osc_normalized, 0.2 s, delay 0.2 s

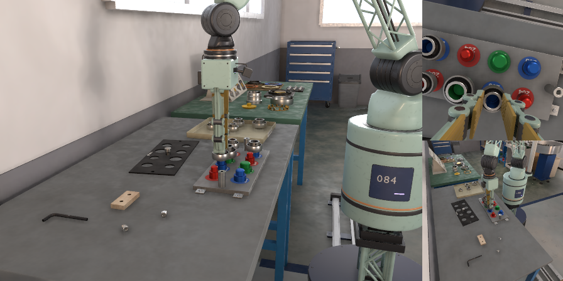R 409 -497 892, 0 0 -100, 100 9 0, 33. Base. Camera 1432 -188 1218, -91 -30 -29, -31 95 -1

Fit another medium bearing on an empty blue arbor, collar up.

[-0.001, -0.001, -0.020, 0.000, 0.000, 0.000, 1.00, 0.000, 0.000, 0.000]
